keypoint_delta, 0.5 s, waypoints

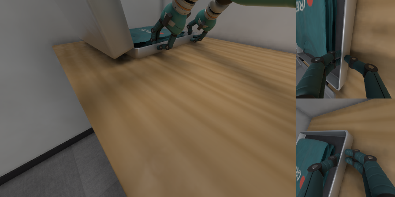R 240 130 641, -6 70 72, 78 48 -40, 7, tips 0 -18 145, 12 6 145, -12 6 146. L 43 129 468, -34 82 45, 58 56 -59, 1, tips 0 5 143, 12 -13 146, -12 -13 146. Base. Head 0 42. Camera 160, 0 67 74, 100 0 0

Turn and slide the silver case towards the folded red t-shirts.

R512502488501501499491495505t500529484i500481490m500477487 L511499488498498503504503498t500478487i500524487m500525487
